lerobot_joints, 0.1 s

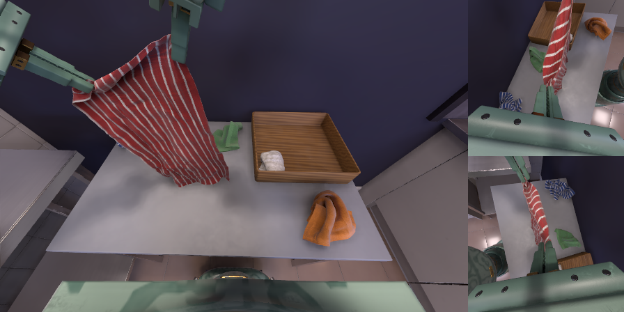R joints 129 10 -80 91 -102 97 -32, 429 84 1248, 26 37 -89, 97 -5 26, 2. L joints 109 76 -66 118 144 -98 -9, 429 271 1197, 35 -50 -80, -94 -14 -32, 2. Torso joints 309. Base. Head 0 52. Camera 152 0 1338, 62 0 -79, 0 -100 0
{"right_j1.pos": 128.8, "right_j2.pos": 10.2, "right_j3.pos": -79.5, "right_j4.pos": 91.0, "right_j5.pos": -102.2, "right_j6.pos": 96.7, "right_j7.pos": -32.3, "right_grip.pos": 2, "left_j1.pos": 108.6, "left_j2.pos": 76.2, "left_j3.pos": -66.0, "left_j4.pos": 118.0, "left_j5.pos": 144.4, "left_j6.pos": -97.7, "left_j7.pos": -8.8, "left_grip.pos": 2, "t1.pos": 309.2, "forward.pos": 0.0, "left.pos": 0.0, "turn_left.pos": 0.0, "pan.pos": 0.0, "tilt.pos": 52.0}

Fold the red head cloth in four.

{"right_j1.pos": 130.5, "right_j2.pos": 9.1, "right_j3.pos": -80.3, "right_j4.pos": 88.3, "right_j5.pos": -101.6, "right_j6.pos": 98.7, "right_j7.pos": -34.5, "right_grip.pos": 0, "left_j1.pos": 103.2, "left_j2.pos": 78.7, "left_j3.pos": -66.2, "left_j4.pos": 121.8, "left_j5.pos": 139.8, "left_j6.pos": -88.1, "left_j7.pos": -13.0, "left_grip.pos": 1, "t1.pos": 309.2, "forward.pos": 0.0, "left.pos": 0.0, "turn_left.pos": 0.0, "pan.pos": 0.1, "tilt.pos": 52.0}
